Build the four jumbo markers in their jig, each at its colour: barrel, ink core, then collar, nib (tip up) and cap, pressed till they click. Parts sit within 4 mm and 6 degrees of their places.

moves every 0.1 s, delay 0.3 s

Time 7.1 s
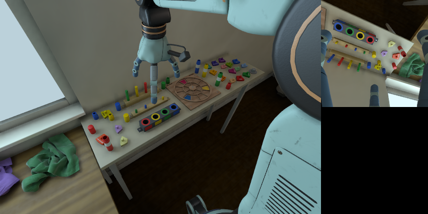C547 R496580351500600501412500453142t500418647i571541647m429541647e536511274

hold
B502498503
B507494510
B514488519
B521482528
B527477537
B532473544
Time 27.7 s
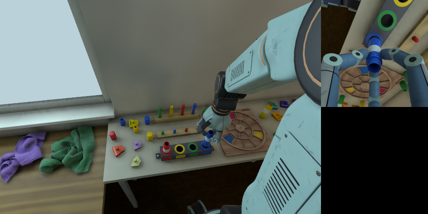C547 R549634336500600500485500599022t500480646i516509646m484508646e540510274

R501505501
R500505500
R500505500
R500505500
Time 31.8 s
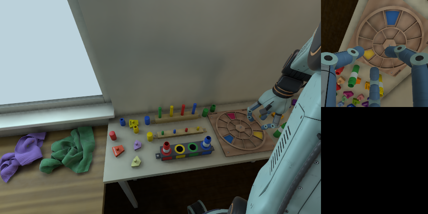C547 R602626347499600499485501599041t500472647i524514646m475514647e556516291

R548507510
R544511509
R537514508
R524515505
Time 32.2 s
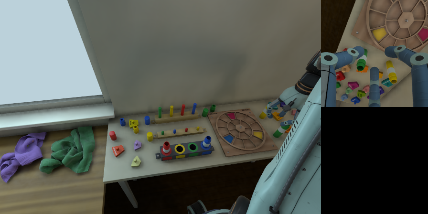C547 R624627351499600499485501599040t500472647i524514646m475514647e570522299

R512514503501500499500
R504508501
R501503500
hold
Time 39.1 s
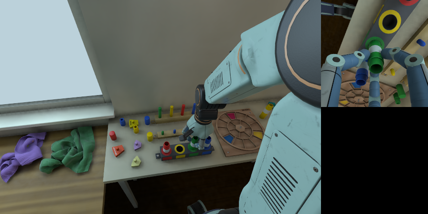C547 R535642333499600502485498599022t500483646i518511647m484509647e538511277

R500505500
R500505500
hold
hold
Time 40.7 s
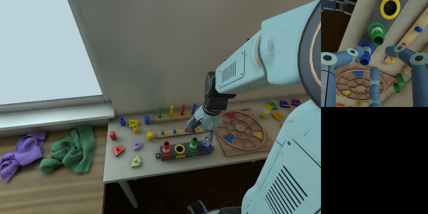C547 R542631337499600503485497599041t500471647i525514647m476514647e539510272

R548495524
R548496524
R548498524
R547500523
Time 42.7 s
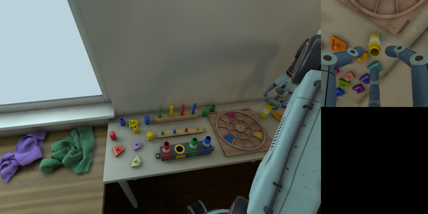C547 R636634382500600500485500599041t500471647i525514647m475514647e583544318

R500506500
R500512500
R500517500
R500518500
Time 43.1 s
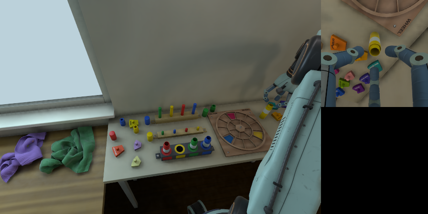C547 R636635382500600500485500599041t500471647i525514647m475514647e584544318

R500516501
R500514500t500505500i495497500m505497500
R500510500
R500505500t500505500i495497500m505497500
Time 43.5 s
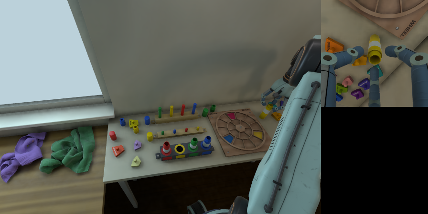C547 R636642382500600500485500599041t500471647i525514647m475514647e585547320

R500502500t500505500i495497500m505497500
Rt500505500i495497500m505497500
Rt500505500i495497500m505497500
Rt500503500m505497500
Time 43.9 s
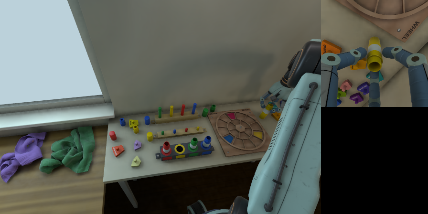C547 R636646383500600500485500599030t500477647i520511647m480511647e585548321

Rt500503499i495497498m504498498
Rt500506497i491495495m508495495
R500499500t500509495i487493493m512493493
R499490499
R497479499i489493494m511494494
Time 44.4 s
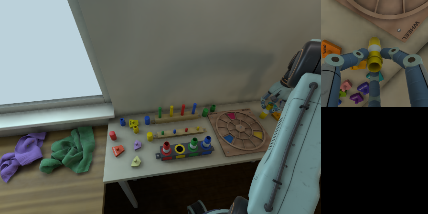C547 R636646383500600500485500599023t500480647i517510648m484509648e585548321

R490468496
R482461492
R473461487
R467466485
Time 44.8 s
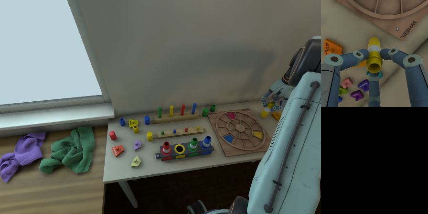C547 R636641382500600500485500599021t500481646i516509647m484509647e584546320

R462470484499500501500
R459475483
R457478481
R456481480
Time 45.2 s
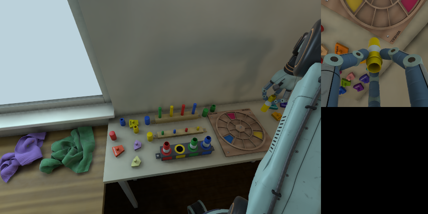C547 R625625377501600501485499599021t500481646i516509647m484508646e574533312

R455483480
R454486480
R454489480
R454490480
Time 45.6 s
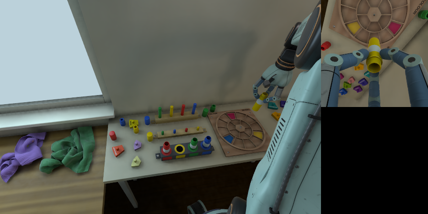C547 R606615369500600501485500599021t500481646i516509647m484508646e561522301

R453492480
R453494480
R454496479
R453498479
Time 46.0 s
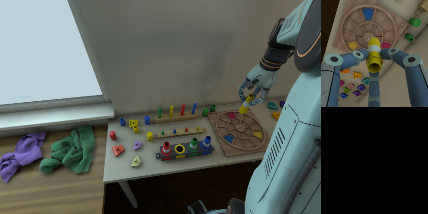C547 R586609360500600500485500599021t500481646i516509647m484508646e549514288

R453500480
R452503479
R454506480
R453508480
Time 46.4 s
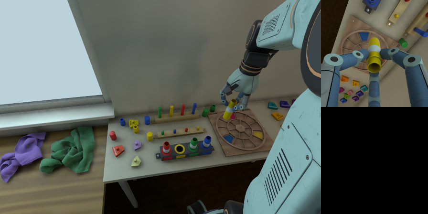C547 R565607351500600500485500599021t500481646i516509647m484508646e541510275

R454512480
R456517481
R459524483
R463529485
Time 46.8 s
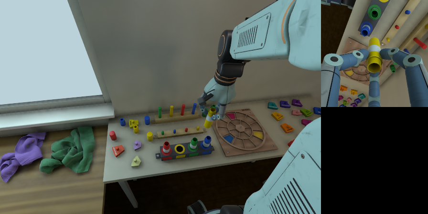C547 R544610342500600500485500599021t500481646i516509647m484508646e539508264

R471534488
R481535492i490492494m511495495
R490530496
R496521499500500500500
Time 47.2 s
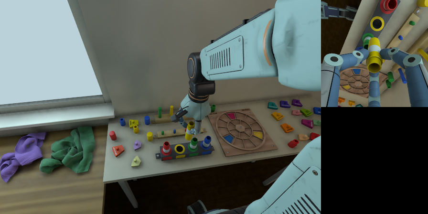C547 R525620334500600500485500599021t500481646i516509647m484508646e540508263

R499511499
R500503500
hold
hold
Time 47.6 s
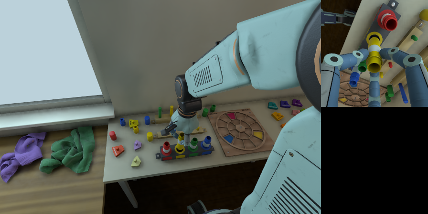C547 R520633331500600500486500599021t500481646i517508647m484509646e538510271

hold
R500502501
R501505501
R501506501
R500505500i489494495
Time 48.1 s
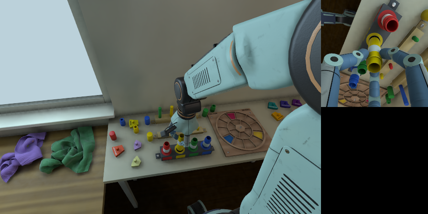C547 R520634331500600500486500599021t500481646i517508647m484509646e538510272

R500504500
R500505500
R500505500
R500505500
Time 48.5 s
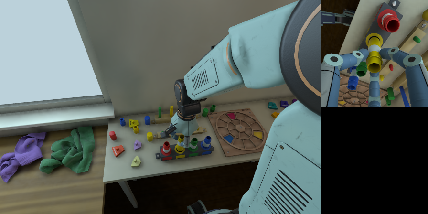C547 R520636332500600500486500599021t500481646i517509647m484509646e537510274

R500505500
R500505500
R500505500
R500505500
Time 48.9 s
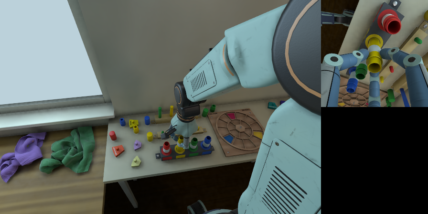C547 R520638332500600500485500599021t500481646i517509647m484509646e537511276

R500505500
R500505500
R500505500
R500505500
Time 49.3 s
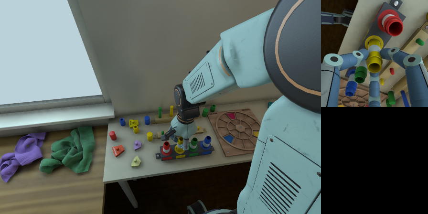C547 R520640332500600500485500599021t500481646i517509647m484509646e536511278

R500505500
R500505500
R500505500
R500505500
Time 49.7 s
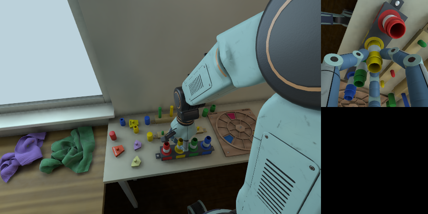C547 R520643332500600500485500599021t500481646i517509647m484509646e536512280

hold
hold
R500500500t500506498i491495496m508495497
R500499500t500502499i497498499m503498499
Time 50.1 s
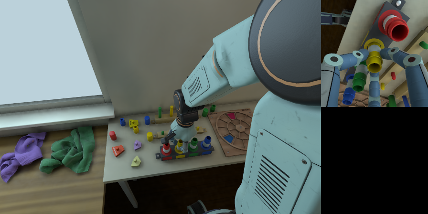C547 R520645332500600500485500599021t500481646i517509647m484509646e535513282

R500499500t500499500i501500500m499501500
R500497500t500497500i503501500m498502500
R500489500t500495500i504502500m496503500
R500480501t500491500i508505500m492505500
R499471508t500494500i506504500
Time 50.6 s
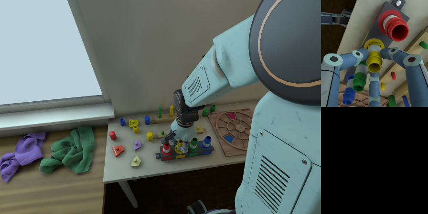C547 R520645332500600500485500599023t500480646i517509647m483509647e535513281

R497465518t500501500i498500499m501499499
R495472532t500506499i491496498m508495498
R494481543t500504500i496498500m504498500
R493489548i498499500m502499500
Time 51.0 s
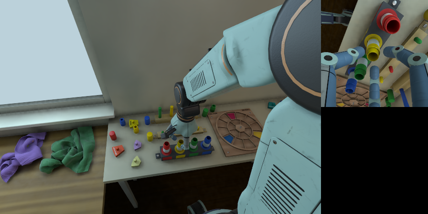C547 R520636333500600500486500599039t500472646i524513647m477513647e537511276

R493494548t500504499i495497498m505497498
R493498549t500501500i499499500m501499500
R493503548i502501501m498501501
R493508543t500499501
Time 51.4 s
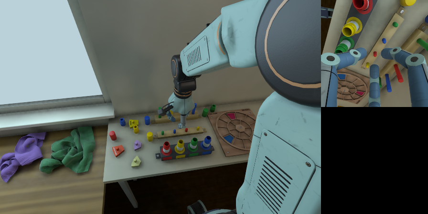C547 R518627350500600500486500599029t500476646i519511646m481511646e535513282

R494511538
R496512525
R498512513
R499508505
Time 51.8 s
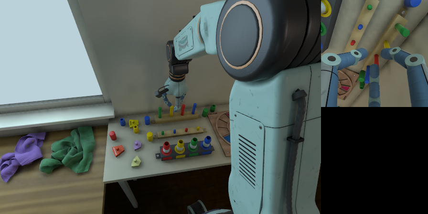C547 R515627371500600499486501599027t500478646i518511647m481510646e532520299

hold
hold
hold
hold
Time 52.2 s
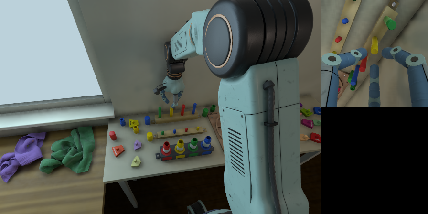C547 R513632378500600500486500599029t500477647i519511647m481511647e530525306

R500503500
R500507499
R500511499
R500512500
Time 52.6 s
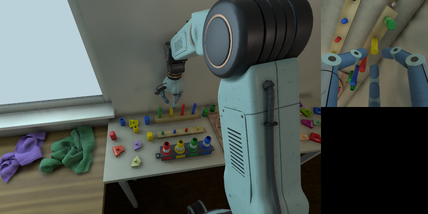C547 R513632378500600500485500599029t500477647i519511647m481511647e530525306

R500510500
R500508500t500505500i495497500m505498500
R500505500
R500503500t500505500i495497500m505497500
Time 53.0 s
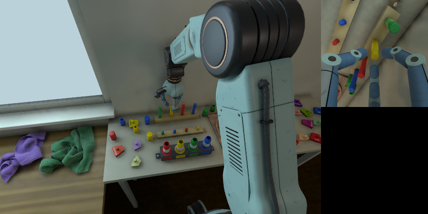C547 R513637378500600500486500599029t500477647i519511647m481511647e530526307

R500502500t500505500i495497500m505497500
Rt500505500i495497500m505497500
Rt500505500i495497500m505497500
Rt500501500i498499499m501499499
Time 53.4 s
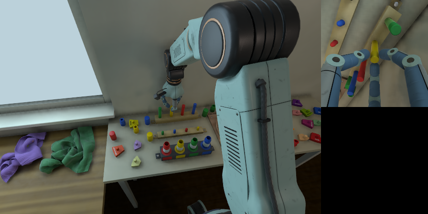C547 R513639378500600500485500599018t500483647i515509647m485509647e530527308

Rt500503498i494497497m505497497
Rt500507496i490494494m509494494
R500498500t500509495i488493493m512493493
R500490500
